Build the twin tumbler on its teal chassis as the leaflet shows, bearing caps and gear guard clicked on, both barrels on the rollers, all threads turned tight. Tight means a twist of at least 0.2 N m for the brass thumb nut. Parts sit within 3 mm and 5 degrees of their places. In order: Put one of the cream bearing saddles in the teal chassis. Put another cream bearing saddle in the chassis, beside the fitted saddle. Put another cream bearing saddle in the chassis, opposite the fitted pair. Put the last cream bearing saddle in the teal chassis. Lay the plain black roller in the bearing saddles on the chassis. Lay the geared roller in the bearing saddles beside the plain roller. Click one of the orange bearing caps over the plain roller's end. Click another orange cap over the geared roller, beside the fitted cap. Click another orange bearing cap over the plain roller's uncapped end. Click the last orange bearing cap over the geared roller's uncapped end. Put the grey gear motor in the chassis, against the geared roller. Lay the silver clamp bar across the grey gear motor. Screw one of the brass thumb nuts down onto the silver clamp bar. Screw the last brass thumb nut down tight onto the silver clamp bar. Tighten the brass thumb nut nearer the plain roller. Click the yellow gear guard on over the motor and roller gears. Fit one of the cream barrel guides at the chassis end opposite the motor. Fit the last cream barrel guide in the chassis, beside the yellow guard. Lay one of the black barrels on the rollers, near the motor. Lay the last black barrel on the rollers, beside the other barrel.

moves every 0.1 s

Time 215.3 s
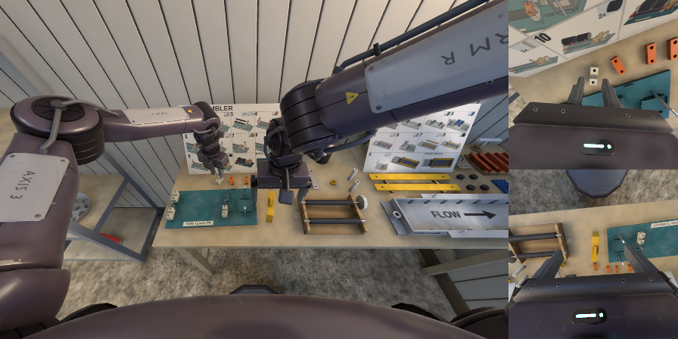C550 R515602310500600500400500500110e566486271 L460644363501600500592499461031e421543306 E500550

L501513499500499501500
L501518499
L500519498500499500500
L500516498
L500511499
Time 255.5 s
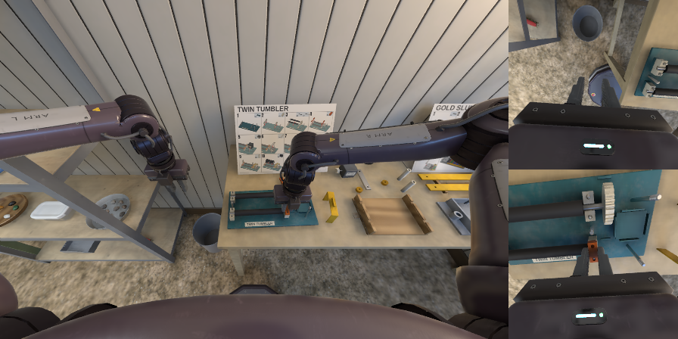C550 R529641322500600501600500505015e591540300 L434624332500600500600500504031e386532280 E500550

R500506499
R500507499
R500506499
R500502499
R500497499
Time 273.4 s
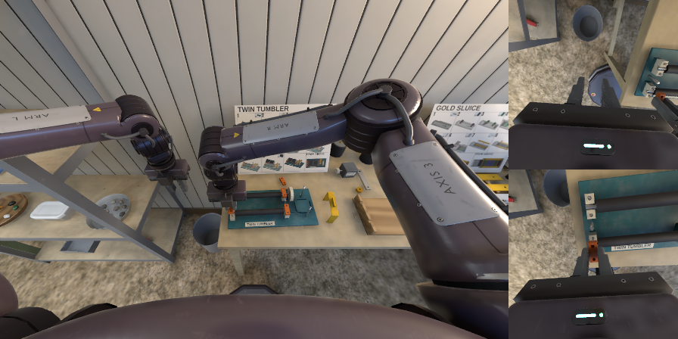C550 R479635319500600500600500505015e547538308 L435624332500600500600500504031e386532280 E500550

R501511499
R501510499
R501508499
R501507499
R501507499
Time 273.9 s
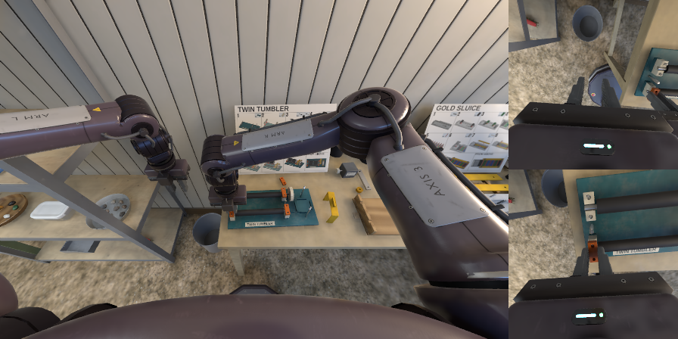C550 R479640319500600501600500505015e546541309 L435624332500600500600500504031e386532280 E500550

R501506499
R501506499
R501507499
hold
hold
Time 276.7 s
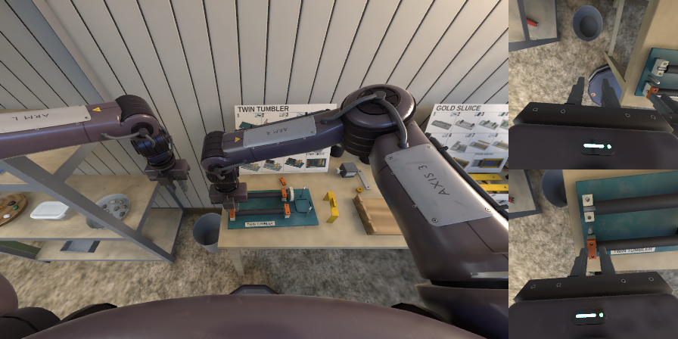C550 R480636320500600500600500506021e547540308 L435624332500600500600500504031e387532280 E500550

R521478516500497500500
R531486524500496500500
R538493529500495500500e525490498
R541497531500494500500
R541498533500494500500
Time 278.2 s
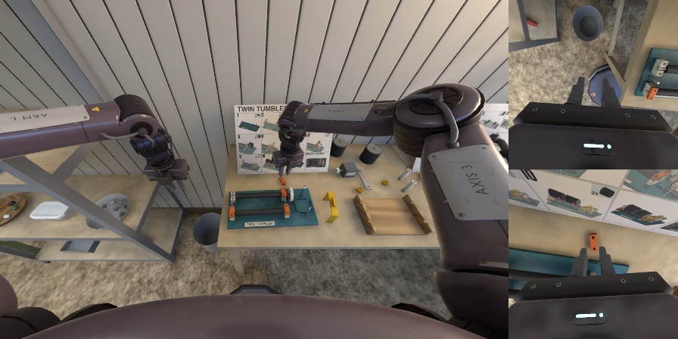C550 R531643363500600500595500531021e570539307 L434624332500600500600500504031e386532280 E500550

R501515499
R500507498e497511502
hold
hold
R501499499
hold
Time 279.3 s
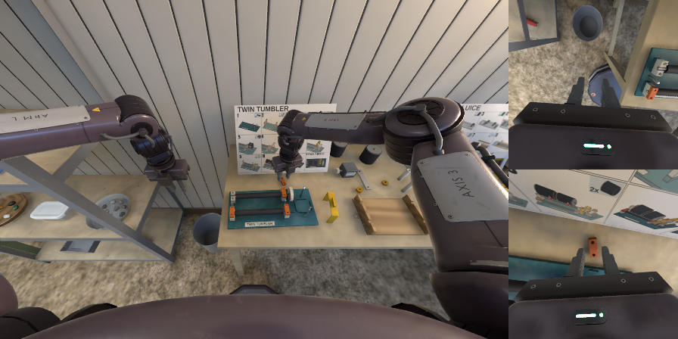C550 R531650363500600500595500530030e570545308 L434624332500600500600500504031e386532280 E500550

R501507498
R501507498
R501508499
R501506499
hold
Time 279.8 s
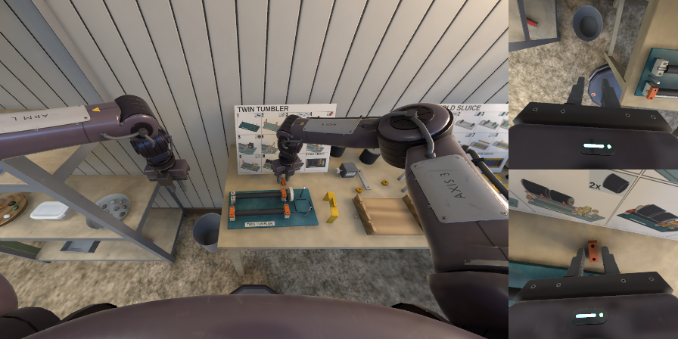C550 R531654362500600500595500530030e569547308 L434624332500600500600500504031e386532280 E500550

hold
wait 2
R501500499500500500470
hold
hold
R501499498
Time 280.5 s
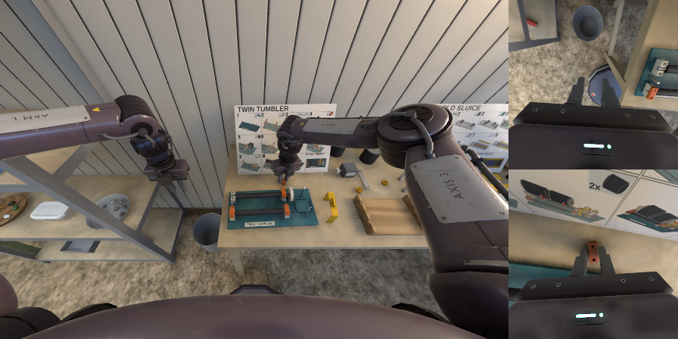C550 R531654363500600500595500530016e569547308 L434624332500600500600500504031e386532280 E500550

hold
hold
R501498499
R501493499
R499485498
R494475495500501500500
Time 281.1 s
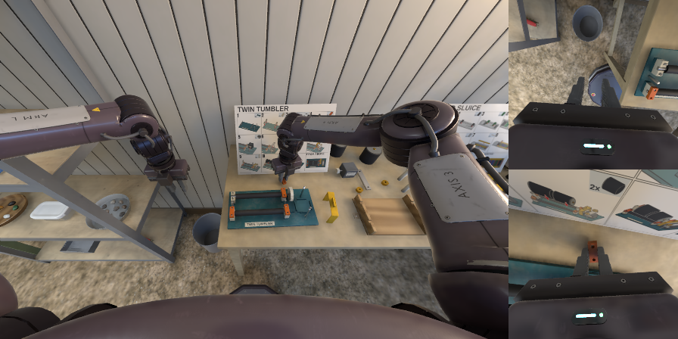C550 R531650362500600500595500530015e570545308 L434624332500600500600500504031e386532280 E500550

R486469491500502500500
R473473485500504500500
R462481480500505500500
R455488478500506500500
R453491477500507500500
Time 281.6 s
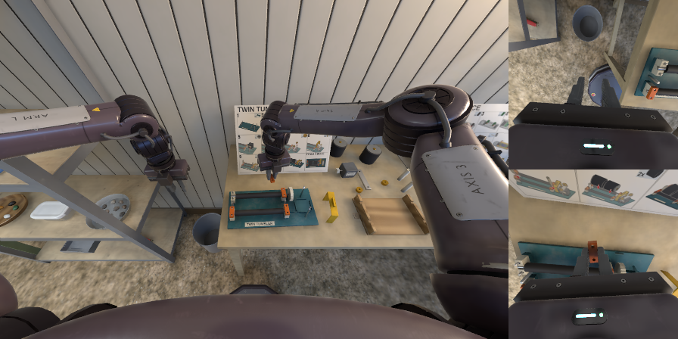C550 R514638355500600500597500523015e565540308 L434624332500600500600500504031e386532280 E500550

R452493475500507500500
R453494476500507500500
R455494476500506500500
R458494478500506501500e468502499
R465495482500505500500e470499497
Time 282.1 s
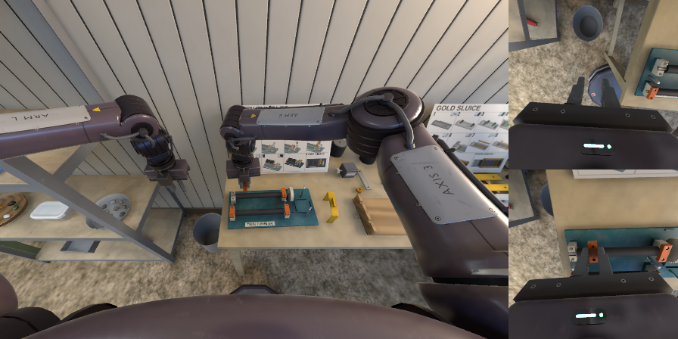C550 R488635342500600500600500510015e550541309 L434624332500600500600500504031e386532280 E500550

R473495485500504500500
R482497490500503501500
R490498494e489498498
R497499496
R500498498500500500500
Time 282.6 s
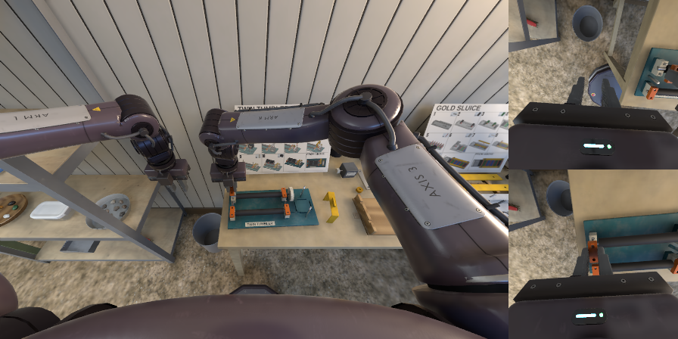C550 R478634337500600500600500505015e542539308 L435624332500600500600500504031e387532280 E500550

R501499499
hold
R502500499
R502505499501500500500
R501510499
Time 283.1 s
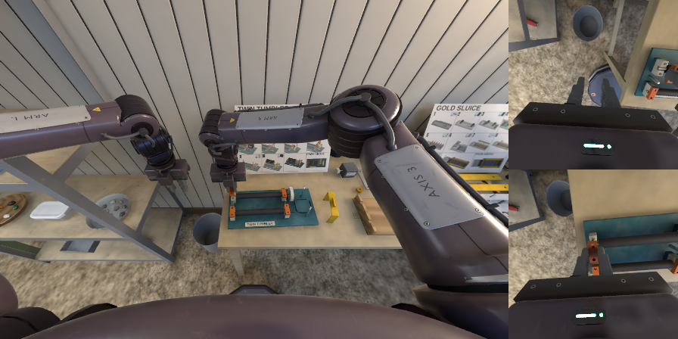C550 R478635338500600500600500505015e542540308 L435624332500600500600500504031e387532280 E500550

R501510498
R501509499501501500500
R501508499
R501507499
R501507499
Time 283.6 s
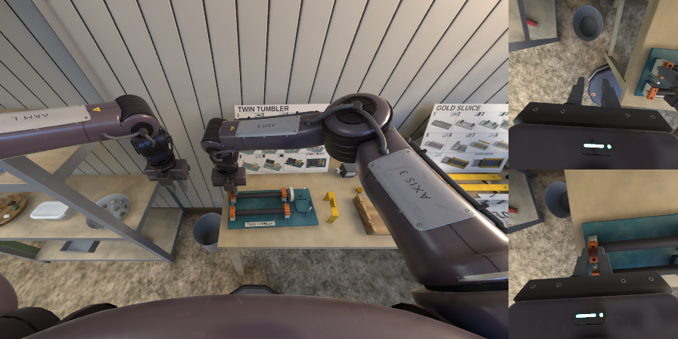C550 R478640338500600501600499504015e541543308 L435624332500600500600500504031e386532280 E500550

R501507498
R501506498
R501506499
R501507499
R501506499
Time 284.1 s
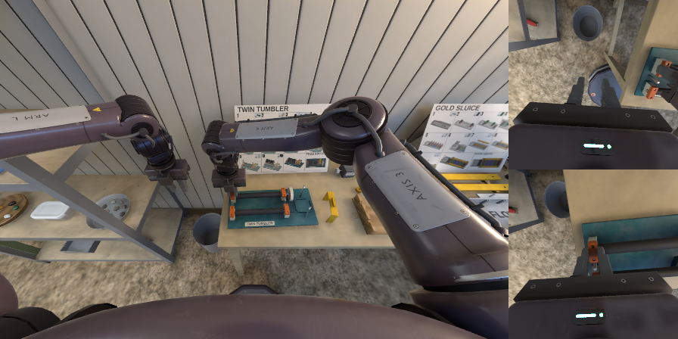C550 R478642338500600501600500504015e540544309 L434624332500600500600500504031e386532281 E500550

R501502499
R501497499
R501496499
hold
hold
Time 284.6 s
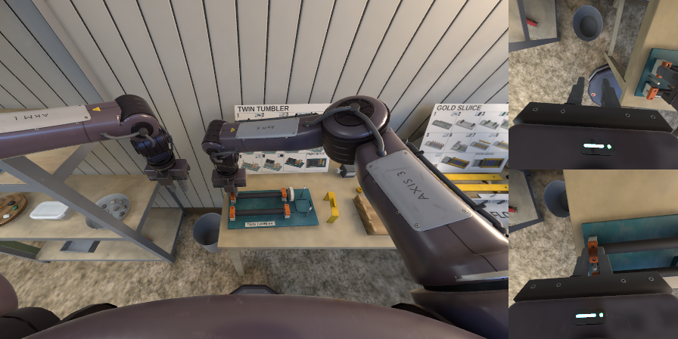C550 R478641337500600501600500504015e541544308 L435624332500600500600500504031e386532280 E500550

hold
R501498499
R501499499
R501500499
hold
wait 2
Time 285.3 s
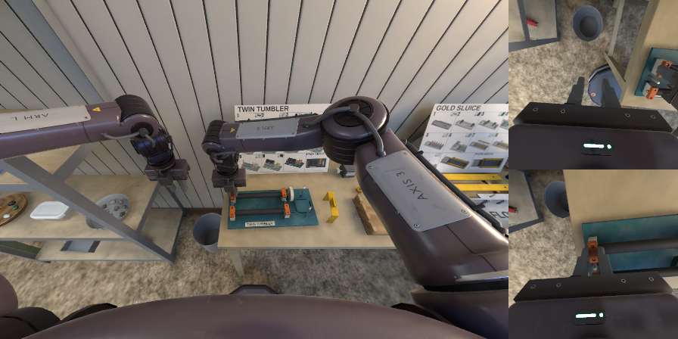C550 R478641337500600501600500504015e541544308 L434624332500600500600500504031e386532280 E500550

R501500499501500500510
R501500499501500500506
hold
hold
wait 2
R502498499 L501498498
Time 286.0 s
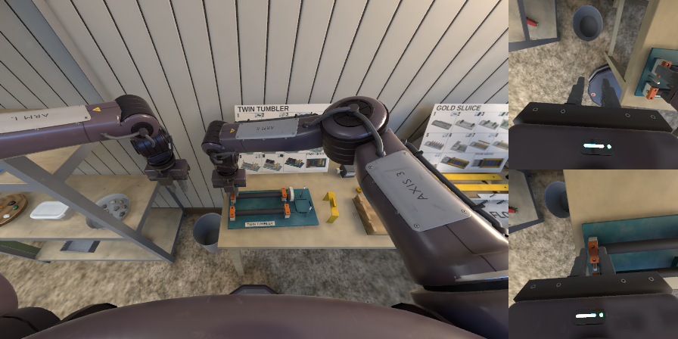C550 R478642337501600501600499504021e541544308 L435624332500600500600500504031e386532280 E500550

R504494499 L501494498
R509490499 L500488499
R521487500500499500500 L500482499
R533485502 L500478499500501500500e503488498
R542484503 L500482499e504486498
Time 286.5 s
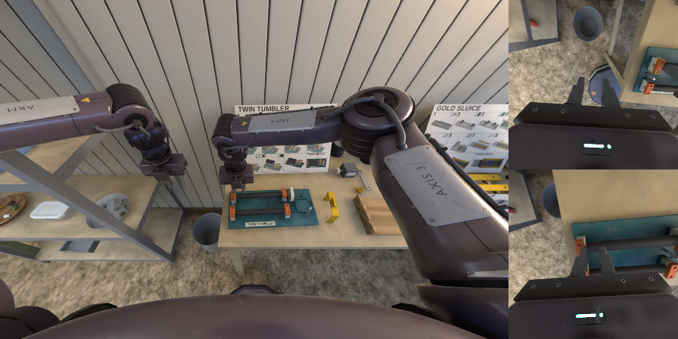C550 R487636338501600502600499505021e550540309 L434617332500600500600500504031e387529278 E500550

R548485503499499501500 L501489499e504490500
R549486504 L501495499
R549487504
R546487503
R542488503499499499500
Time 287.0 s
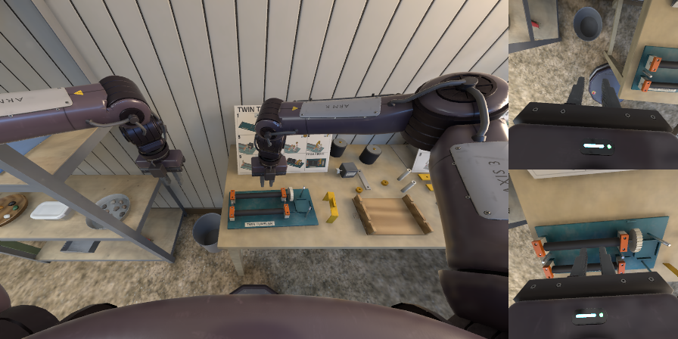C550 R513629341500600501600500506021e574534305 L434614332500600500600500503031e386526278 E500550

R535490502
R527492502e517492492
R519495501
R511497500
R505498499500500500500
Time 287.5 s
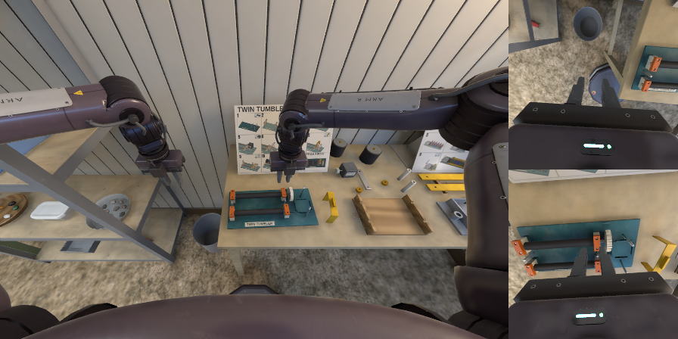C550 R526625342500600500600500507021e583531302 L433614332500600500600500503031e386526278 E500550

R502499499
hold
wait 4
L502499499
hold
hold
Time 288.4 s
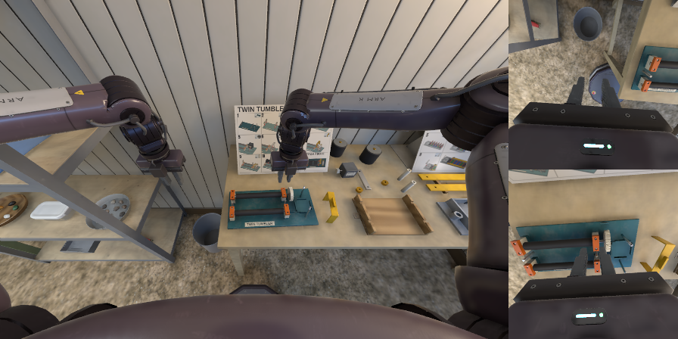C550 R526625342500600500600500507021e583531301 L434614332500600500600500503031e386526278 E500550

hold
B501498500
B504491500
B508481500
B512471500
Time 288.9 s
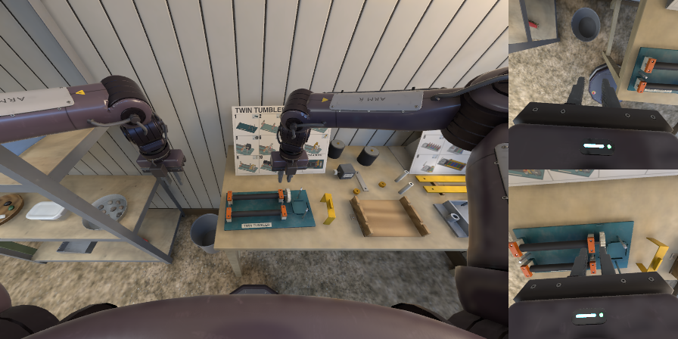C550 R527625343501600500600499507021e584531302 L435615332501600500600499503031e387526278 E500550

L506498500 B515462500
B518454499
B521448499
B523444500
B524442500
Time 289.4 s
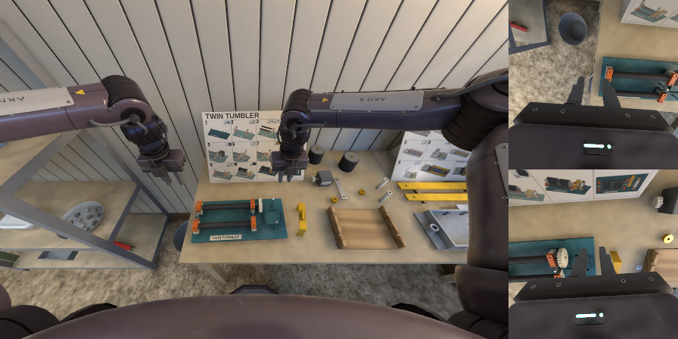C550 R526625343500600500600500507021e580531300 L434614332500600500600500503031e383526277 E500550

B524440500
B523441500
B523443499
B522447499
B519452500
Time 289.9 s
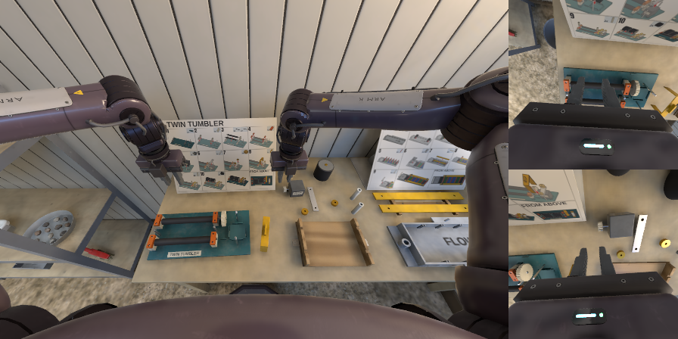C550 R526625342500600500600500507021e580531300 L434614332500600500600500503031e383526276 E500550

B516459500
B513468500
B510477500
B506486500
hold
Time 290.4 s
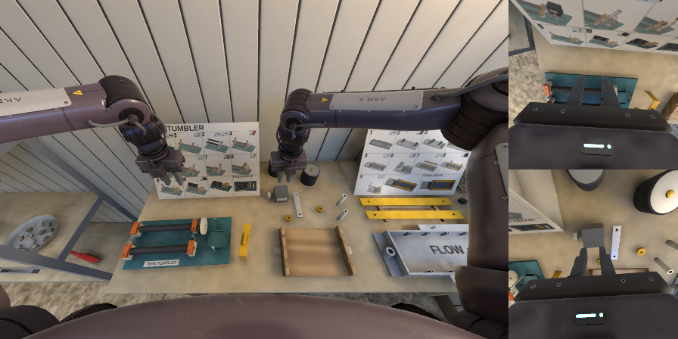C550 R525625342500600500600500507021e582531301 L433614331500600500600500503031e385526277 E500550

hold
R498505498500500500540 B500500500
R500512499500500500540
R503520501500500500540
R503523501500500500540
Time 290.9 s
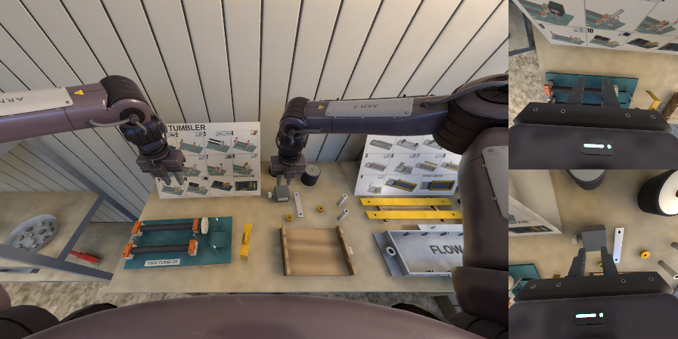C550 R526632343500600500600500507034e583533303 L434614332500600500600500503031e386526278 E500550

R501518499500500500540
R500510499500500500529
R500504499
R500501499
hold
hold
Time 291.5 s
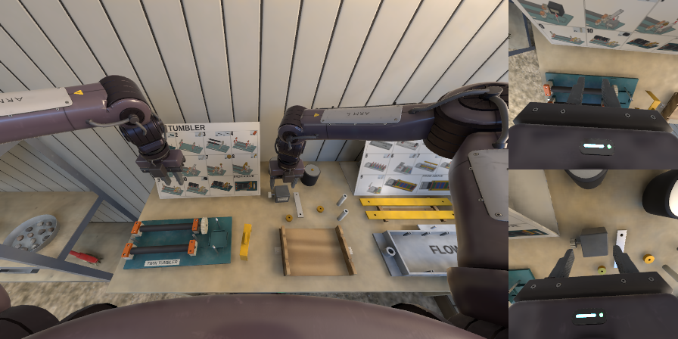C550 R526636343500600500600500507070e582537304 L434614332500600500600500503031e386526278 E500550

hold
hold
R501505498501499500500
R502511498
R503516498
R502518499
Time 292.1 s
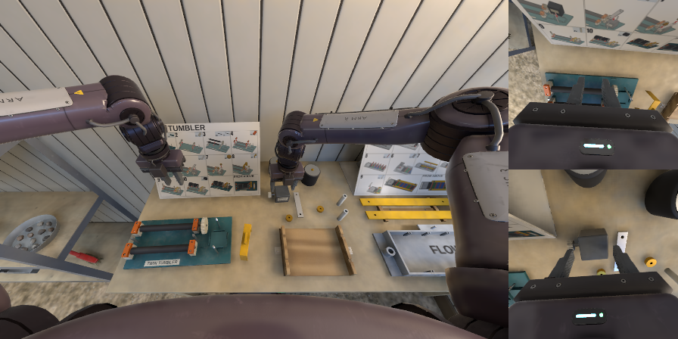C550 R527641343501600500600499508070e582539304 L434614332500600500600500503031e386526278 E500550

R501515499
R501510499
R500504499
hold
hold
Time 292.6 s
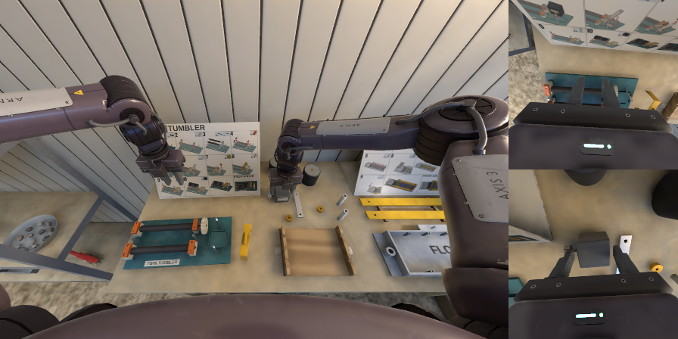C550 R527646343501600500600499508070e581542305 L434614332500600500600500503031e386526278 E500550

hold
R501500499500500500460
R501500499500500500460
R501499498500500501460
hold
R501499499500500500500
R501500499500500500460
